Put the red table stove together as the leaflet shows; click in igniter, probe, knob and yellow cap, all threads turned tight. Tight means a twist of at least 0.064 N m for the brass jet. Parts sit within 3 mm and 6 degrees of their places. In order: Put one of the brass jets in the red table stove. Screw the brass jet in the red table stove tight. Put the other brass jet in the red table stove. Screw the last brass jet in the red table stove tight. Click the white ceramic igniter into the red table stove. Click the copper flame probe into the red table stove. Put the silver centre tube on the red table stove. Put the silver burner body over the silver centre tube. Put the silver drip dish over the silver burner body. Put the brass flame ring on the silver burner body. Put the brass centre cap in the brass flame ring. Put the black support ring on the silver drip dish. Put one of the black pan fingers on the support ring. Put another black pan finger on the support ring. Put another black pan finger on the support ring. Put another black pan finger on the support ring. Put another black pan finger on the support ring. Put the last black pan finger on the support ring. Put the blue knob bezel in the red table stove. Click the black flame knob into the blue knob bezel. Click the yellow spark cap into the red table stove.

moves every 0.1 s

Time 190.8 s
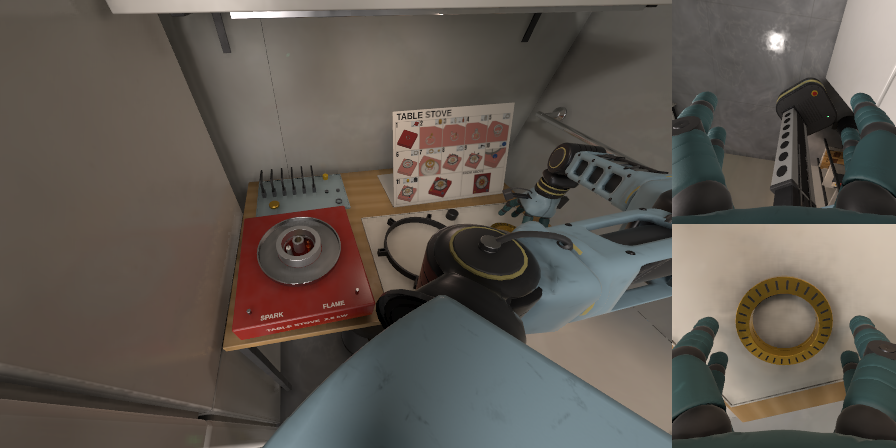C547 R631617360500600500521501598111t519435631i519565631m481565631r481435631e604543292 L407560163499600492472507596112t519566631i519434631m481434631r481566631e465531125 E450547

hold
hold
hold
R499508500
R499517500
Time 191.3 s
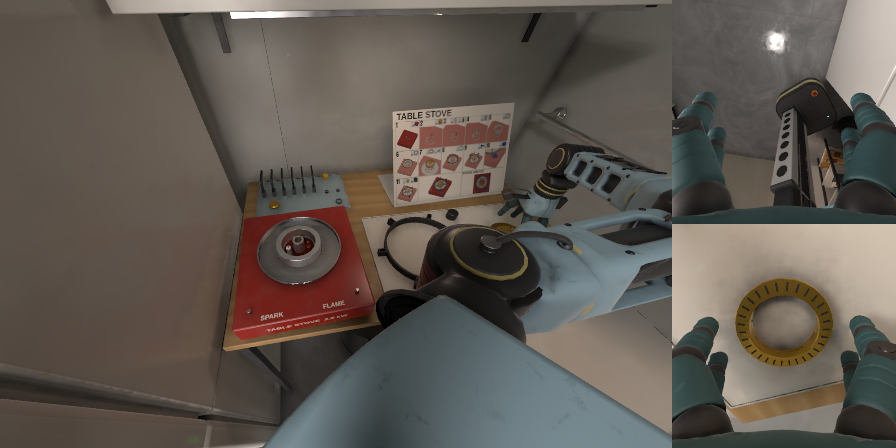C547 R631618360500600500521500598111t519435631i519565631m481565631r481435631e604543292 L407560163499600492472507596112t519566631i519434631m481434631r481566631e465531125 E450547

R499522500
R499522500
R499515500
hold
